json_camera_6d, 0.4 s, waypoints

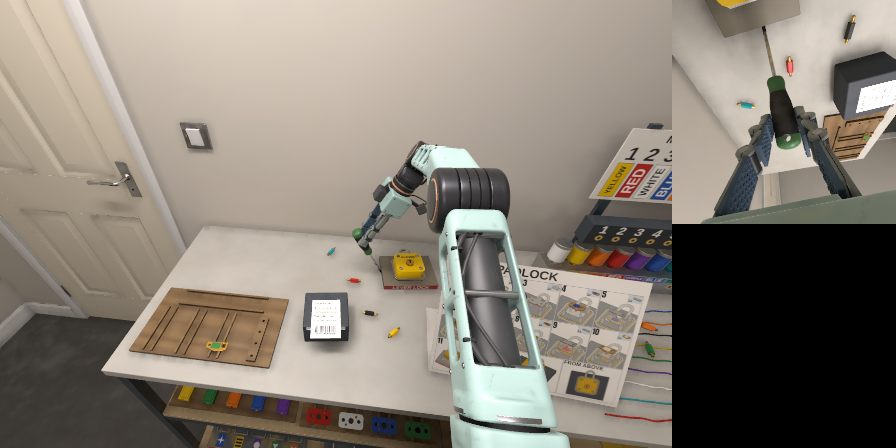R 84 34 900, -46 69 56, 1 64 -77, 31. Base. Camera 773, 0 -77 -63
{"arm": {"position": [0.084, 0.034, 0.900], "rotation": [0.887, 0.350, 0.302, 0.012, 0.635, -0.772], "gripper": 0.031}, "base": [0.000, 0.000, 0.000]}

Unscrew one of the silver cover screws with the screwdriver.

{"arm": {"position": [0.125, 0.024, 0.893], "rotation": [0.987, 0.118, 0.110, 0.010, 0.638, -0.770], "gripper": 0.000}, "base": [0.000, 0.000, -0.001]}
